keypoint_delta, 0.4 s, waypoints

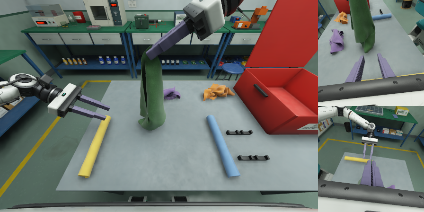R -21 124 313, -82 58 0, 0 0 100, 2. L -240 369 292, 82 57 0, 0 0 -100, 43. Base. Head 0 48. Camera 1300, 0 74 67, 100 0 0

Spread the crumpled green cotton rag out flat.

R500500500500500504500500495 B500500500
